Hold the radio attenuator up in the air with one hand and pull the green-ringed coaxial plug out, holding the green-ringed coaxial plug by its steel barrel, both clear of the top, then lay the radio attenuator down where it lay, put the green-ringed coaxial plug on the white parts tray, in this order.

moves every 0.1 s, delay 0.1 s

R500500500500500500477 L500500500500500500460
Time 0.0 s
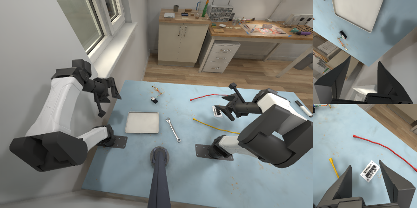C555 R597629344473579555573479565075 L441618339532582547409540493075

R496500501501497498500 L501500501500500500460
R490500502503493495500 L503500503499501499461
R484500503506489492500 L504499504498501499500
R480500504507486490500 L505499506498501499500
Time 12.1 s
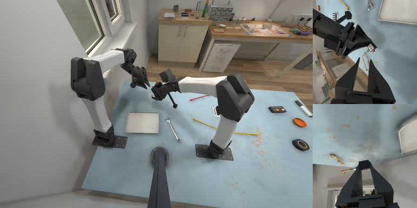C555 R499642363435570530454495411024 L488624369568573500427568497027

R501479498502478502500 L507505501
R501481497502478502500 L507505501500500500500
R501483497502479501500 L507505501
R501484497502481501500 L506505501500499500500
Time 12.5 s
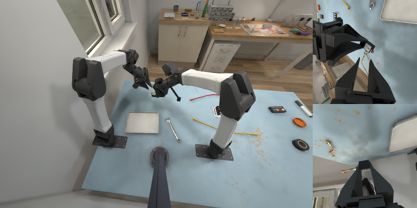C555 R500635362429569512480497402024 L491626369568573500427568497027

R501486498501484501500 L505504501
R500491498501490501500 L503503501
hold
hold
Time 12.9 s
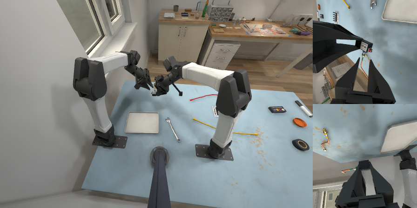C555 R501631361428569501497498400024 L492627369569573500427569496027

hold
L505503500500500501500
L509506499
L512509499500501501500
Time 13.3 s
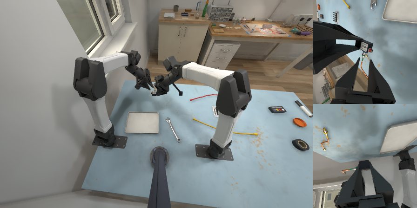C555 R501631361428569501497498400024 L494627369568573500427568496027

L512512499
L511512500500500501500
L509511500
L506507501
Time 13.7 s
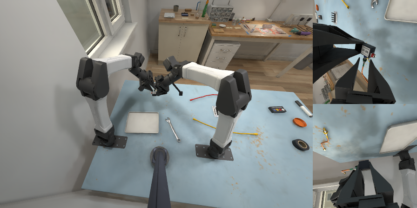C555 R501631361428569501497498400024 L498631369568573500427568497027

hold
hold
L500502501
L500502501500499501473
hold
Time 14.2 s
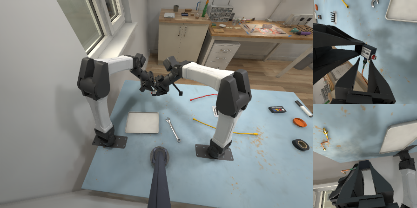C555 R501631361428569501497498400024 L499632369568573500427568497014

hold
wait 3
R499500495498498501500 L500502505502499500500
R499500490495497501500 L500502509504499500500
R499500486493497501500 L501501512506499500500
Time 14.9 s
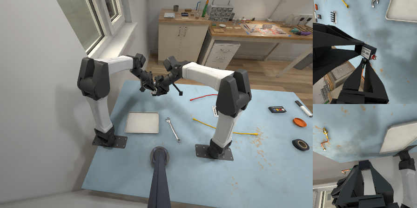C555 R501631361428569500497498400024 L499632369568573500427568497009

R499501482491497501500 L501501516508498500500
R500501477490497501500 L501501520509498500500
R500502473488496501500 L501500524511497500500
R500502468485496500500 L501499527513497500500
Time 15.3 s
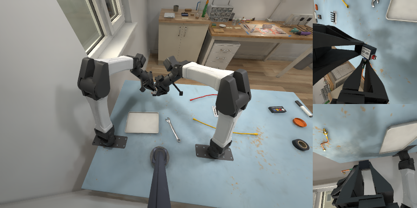C555 R501631360428569499498497400024 L499632370568573501427568497009

R500502464483495500500 L501498530515497500500
R500501461481495501500 L502498534517496500500
R501501470485497500500 L502498526513497500500
L501498515
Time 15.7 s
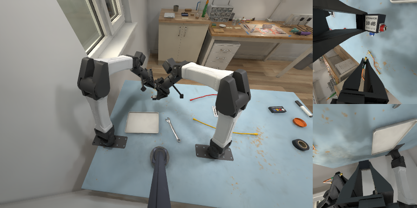C555 R501632351428568486502482402024 L499631378568572513427568504009

hold
R499499496
hold
R499500498498501501500 L498500502
R498503501499506501500 L489499496
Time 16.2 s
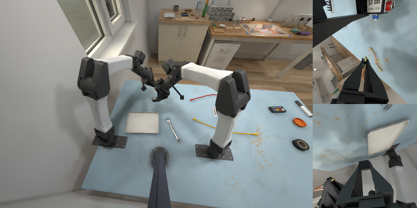C555 R501632349429568484502479402024 L499631379568572514427568505009

R496506505500511501500 L479499487500500500500
R495508510502516500500 L470497479499500500500
R494510513504518499500 L466497473
R494510515504520498500 L467497466498501500500
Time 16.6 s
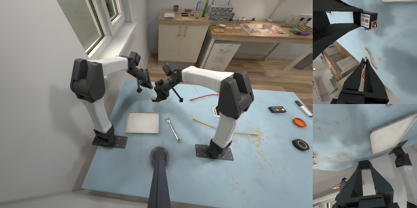C555 R500636352428569500482481403024 L488631371567573514426567504009

R494511516504521498500 L472499459497501500500
R495510516504521499500 L479502454496501500500
R495511515504520499500 L487504451496501500500
R495510515504520499500 L496506451497501500500
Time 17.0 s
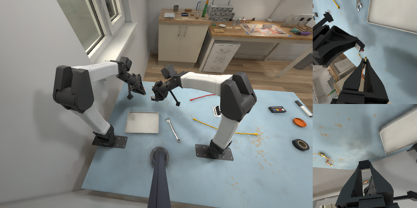C555 R498640357432571519460486410024 L481631356567574511426567502009

R494510515505520499500 L503508451497501500500
R494511516505521499500 L507509450496500500500
R495514515504521499500 L508510451496500501500
R496519514504519499500 L509512452497500501500
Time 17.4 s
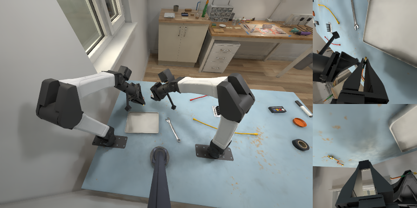C555 R497645362441571539437491422024 L483634338567574506426567499009

R496522512503516499500 L510514454497500501500
R497523508502511500500 L510516456497500501500
R497522505 L510517460498500501500
R498516502 L511519467498500501500
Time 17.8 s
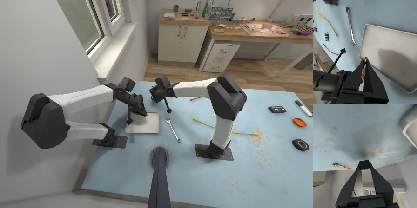C555 R496654365449571549427494432024 L486640321566575503425566497009

R498509502501500500521 L510518476
L507512486
hold
hold
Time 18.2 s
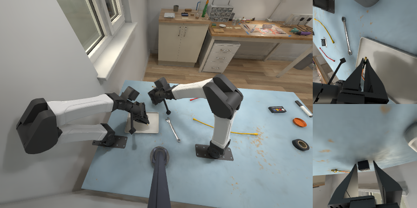C555 R496656365449571549427494432045 L489644314565576501424565496009

L501501501
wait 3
R504490498 L500506501
R509479494 L500512501
R514468489501501500500 L500516501
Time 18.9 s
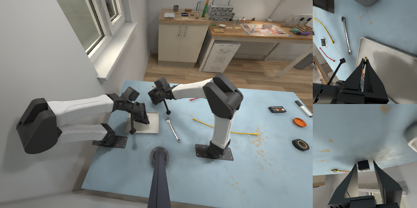C555 R496654364449571549427494432045 L489646314565576501424565496009

R517464486 L500517501
R519464484 L500516501
R519466483 L500514501
R517469484 L501512501
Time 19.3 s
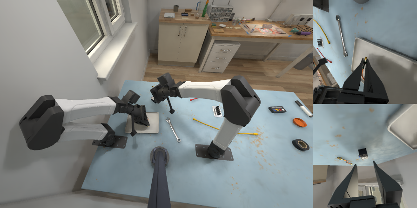C555 R502641359449570550426494433045 L489652314565576502424565496009

R514475487 L501509501
R510485491
L500503501
hold
